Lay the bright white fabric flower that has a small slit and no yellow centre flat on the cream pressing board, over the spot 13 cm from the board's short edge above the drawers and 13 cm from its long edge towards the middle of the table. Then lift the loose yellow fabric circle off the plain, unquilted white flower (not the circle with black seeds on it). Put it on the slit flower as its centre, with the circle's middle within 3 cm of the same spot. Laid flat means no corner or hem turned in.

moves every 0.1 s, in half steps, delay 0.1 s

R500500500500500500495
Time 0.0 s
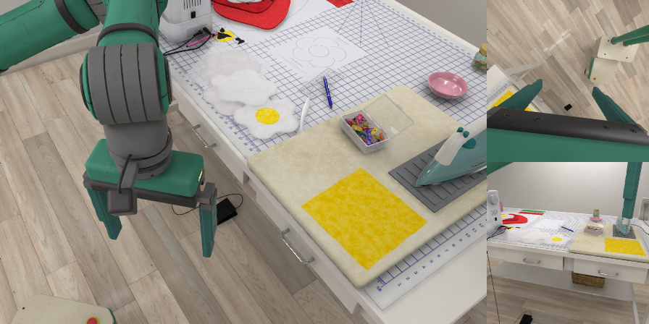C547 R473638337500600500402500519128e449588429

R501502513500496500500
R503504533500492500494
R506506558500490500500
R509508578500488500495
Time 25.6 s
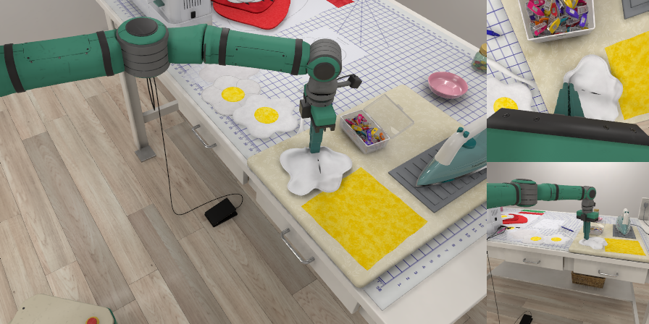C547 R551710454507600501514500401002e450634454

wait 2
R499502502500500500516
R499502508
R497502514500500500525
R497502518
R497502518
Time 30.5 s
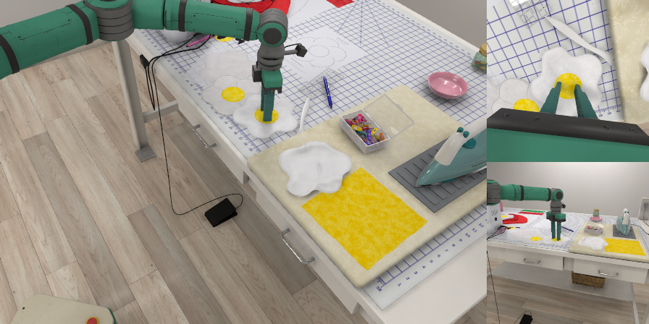C547 R521715493500600500514500401030e424635490

hold
R500502500500500500496
hold
R500502500500500500496
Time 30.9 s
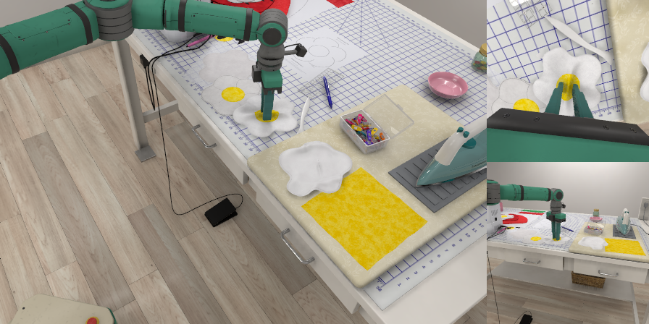C547 R521715493500600500514500401024e424635490

hold
R500502500500500500496
hold
R499502502500500500497
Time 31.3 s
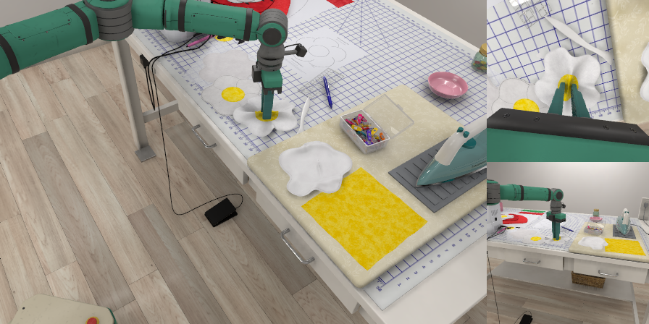C547 R521715493500600500514500401016e424635490

hold
R500500500
R500496500
R500490500
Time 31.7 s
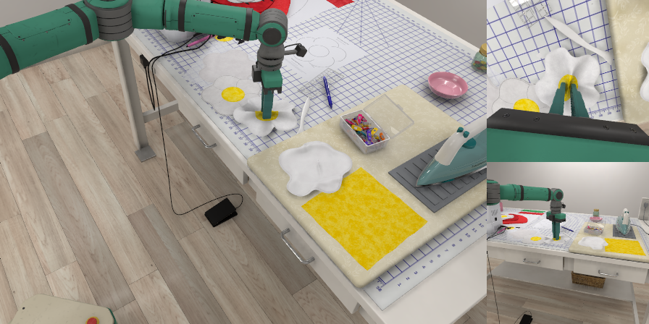C547 R521714493500600500514500401013e424635490

R500486500
R500484500
hold
hold
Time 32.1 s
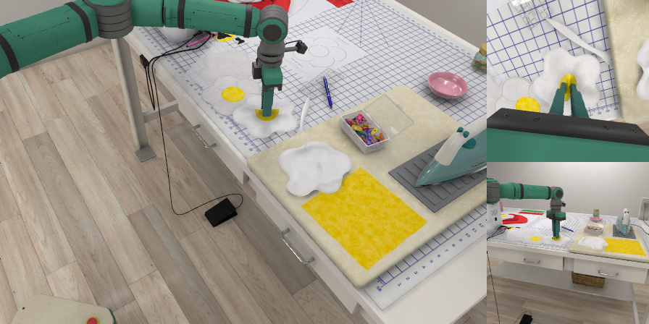C547 R521712493500600500514500401013e424633491

hold
R500498500500500500496
hold
R500500500500500500497
hold
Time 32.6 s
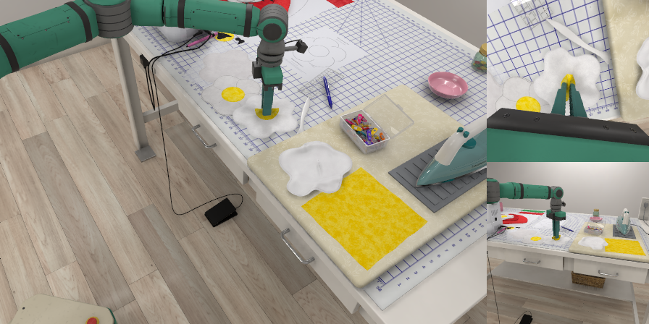C547 R521712493500600500514500401004e424633491

R499500502500500500497
hold
hold
hold
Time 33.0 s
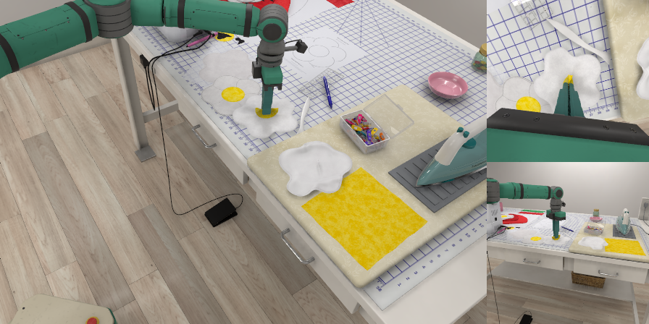C547 R521712493500600500514500401002e424633491

R501488498
R504470495500500500505
R507454486
R516442470
R527440450
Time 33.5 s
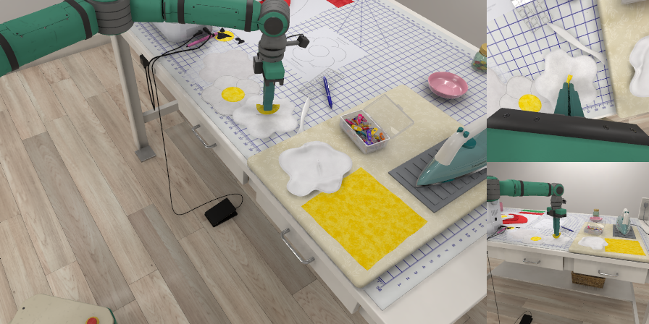C547 R523703490501600500514500401002e425628489

R538448433
R544462422
R548472417
R548484416
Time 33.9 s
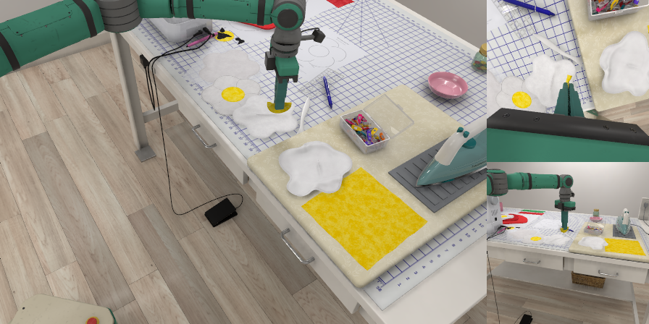C547 R531694476500600500514500401002e435624478

R549492414
R549500414
R549508414
R548516417
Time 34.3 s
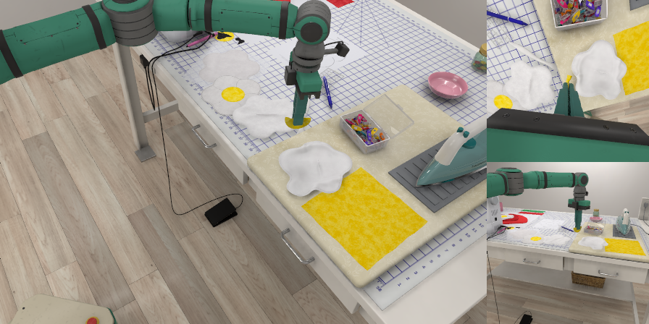C547 R541693457500600500514500401002e446624461

R543524424
R536528439
R527532455
R517530472
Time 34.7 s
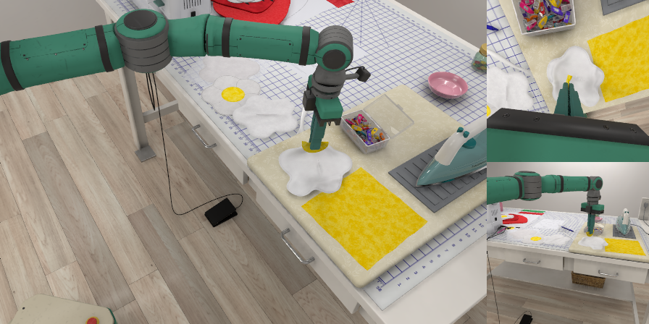C547 R550698442500600500514500401002e454628443

R507526486
R503516497
hold
R500500500
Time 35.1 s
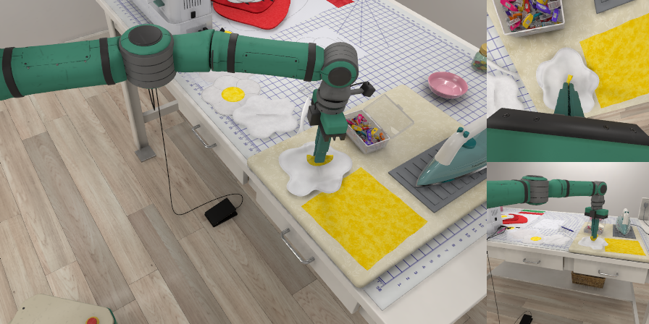C547 R552703439500600500514500401002e455630441

hold
hold
R499500502500500500515
R500502500
R500508500
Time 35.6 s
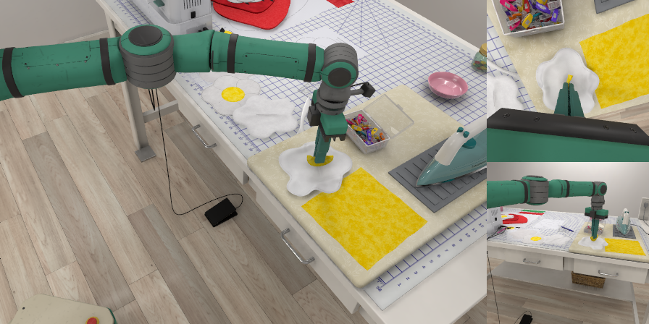C547 R552703439500600500514500401017e455630441

R500512500
hold
R500502500
hold
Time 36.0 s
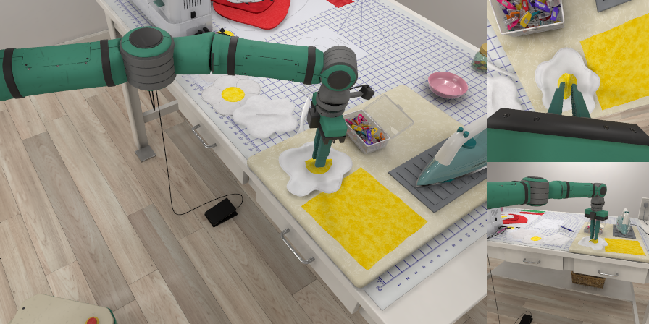C547 R552705439500600500514500401017e455631440

hold
R500504500
R500508500
R500510500
R499510502
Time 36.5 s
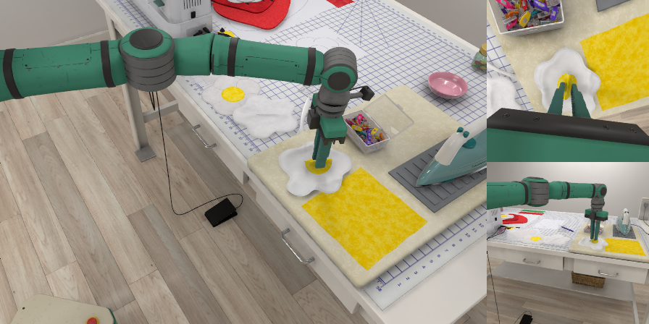C547 R552706439500600500514500401017e455632440

R500510500
R500510500
R500510500
R499510502
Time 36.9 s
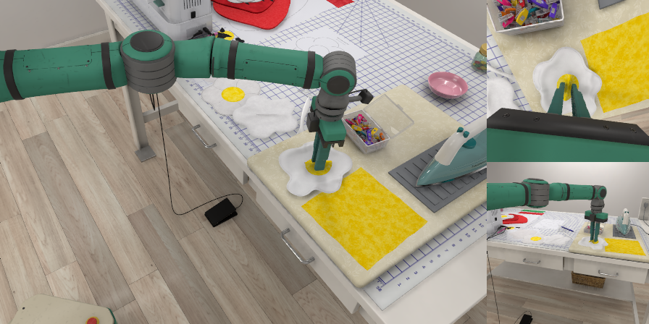C547 R552709439500600500514500401017e455633440

R500510500
R500512500
R500514500
R500500500
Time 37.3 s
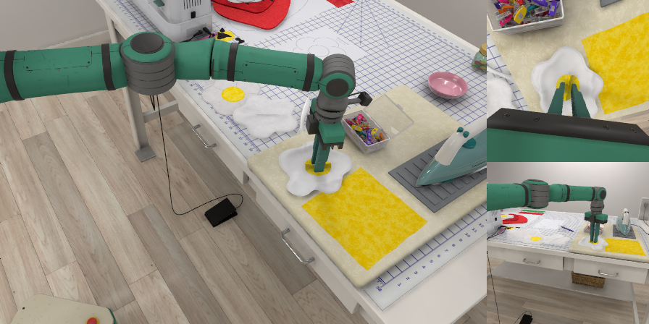C547 R552710439500600500514500401017e455634440

hold
hold
hold
hold
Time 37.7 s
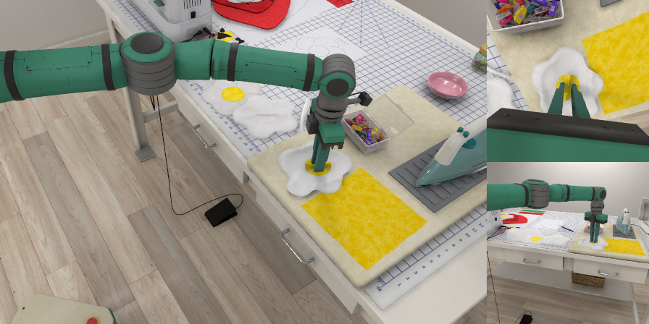C547 R552710439500600500514500401017e455634440

hold
hold
R500502500500500500529
hold
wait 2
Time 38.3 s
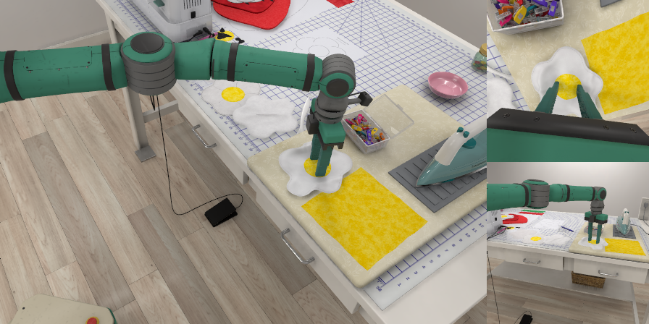C547 R552710439500600500514500401046e455634440

R500498500
R500480500
R498456499
R494426498
R488406493500500500534
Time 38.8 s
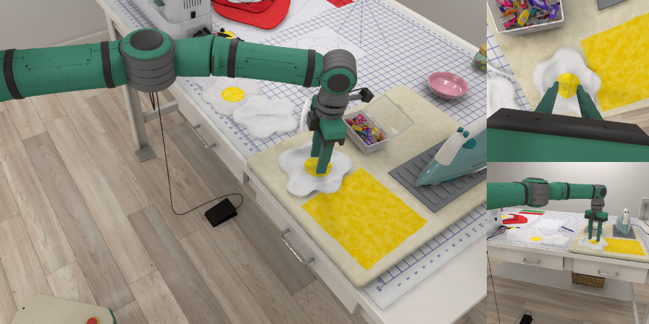C547 R551701439500600500514500401046e454629442

R477396483
R465402479499500502500
R467420479
R474444484
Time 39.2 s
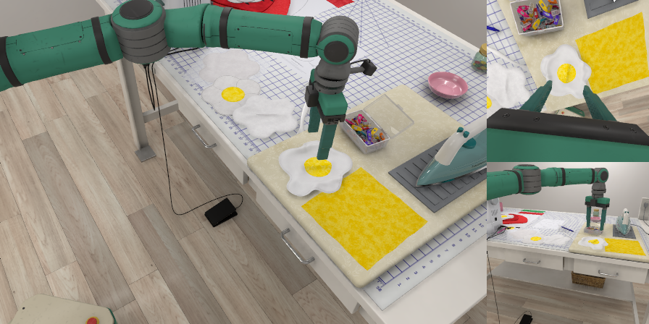C547 R546682435501600501514500401080e450617452

R483472489
hold
hold
hold
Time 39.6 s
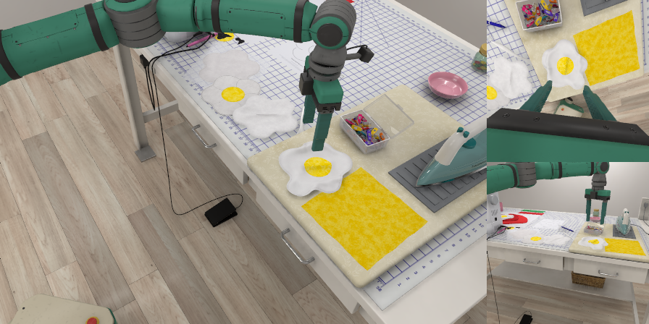C547 R543677434500600500514500401080e449615453

hold
hold
hold
hold
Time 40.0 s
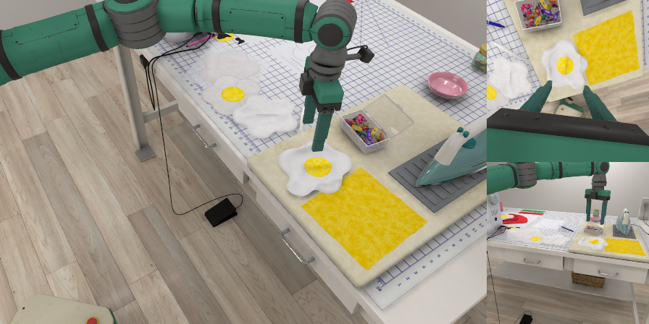C547 R543677434500600500514500401080e449615453

hold
hold
hold
hold
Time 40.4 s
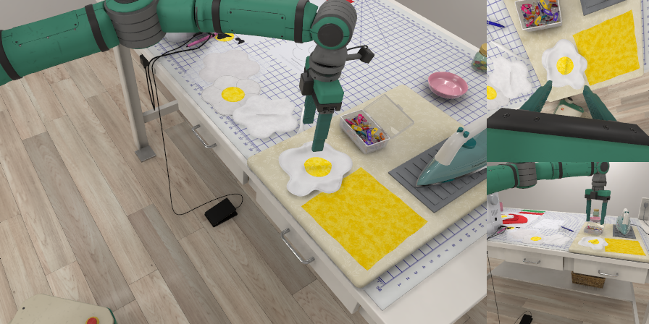C547 R543677434500600500514500401080e449615453

done
